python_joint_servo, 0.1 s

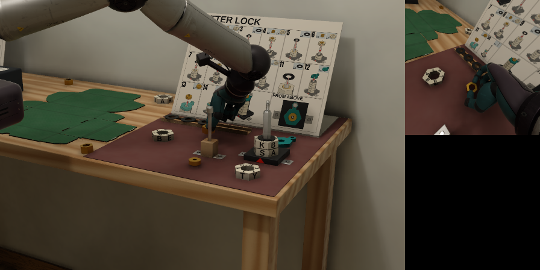R joints 71 75 40 59 2 63 -73, 493 -353 25, -16 34 -93, 91 41 0, 12, tips 18 28 107, 18 65 108, 6 45 63, -10 43 56, -22 42 51. Torso joints 745. Base. Camera -751 -866 465, 87 37 -32, 39 -92 1
arm.servo_j([1.245, 1.311, 0.699, 1.027, 0.035, 1.107, -1.268])
arm.gripper.move(0.012)
arm.move_thumb(0.018, 0.028, 0.107)
arm.move_index(0.018, 0.065, 0.108)
arm.move_middle(0.006, 0.045, 0.063)
arm.move_ring(-0.010, 0.043, 0.056)
arm.move_little(-0.022, 0.042, 0.051)
torso.move(0.745)
base.move(0.000, 0.000, 0.000)

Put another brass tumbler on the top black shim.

arm.servo_j([1.299, 1.238, 0.701, 1.013, 0.067, 1.151, -1.208])
arm.gripper.move(0.000)
arm.move_thumb(0.019, 0.039, 0.102)
arm.move_index(0.020, 0.054, 0.103)
arm.move_ring(-0.011, 0.043, 0.056)
arm.move_little(-0.021, 0.041, 0.052)
